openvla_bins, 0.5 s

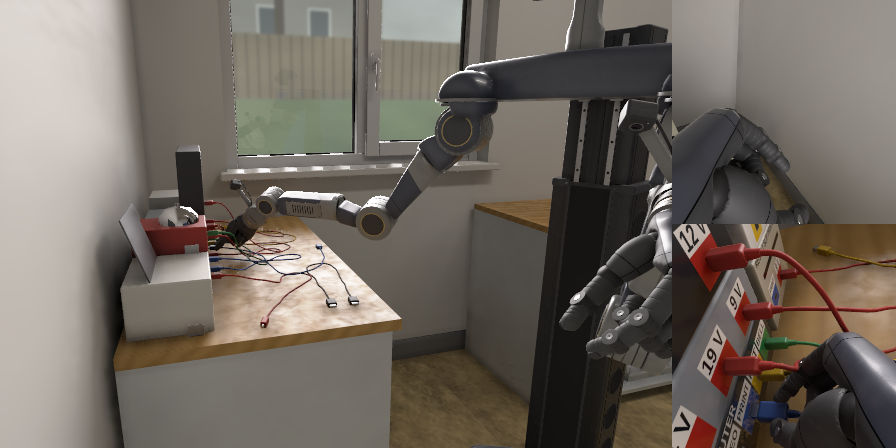R -349 61 1354, -72 70 -2, -13 -11 99, 3, tips 10 35 123, 16 60 125, 6 45 62, -10 43 56, -22 42 51. L 215 91 391, -73 66 19, 5 -23 97, 18, tips 15 -24 124, 15 -71 125, 6 -43 74, -10 -40 66, -21 -39 60. Base. Camera 1175, 0 -97 -23

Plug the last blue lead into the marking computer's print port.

125 127 126 127 129 129 0 129 133 124 129 123 124 128 128 128 128 128 128 128 128 128 128 128 128 128 128 128 49 128 128 128 128 128 128 128 128 128 128 128 128 128 128 128 128 128 128
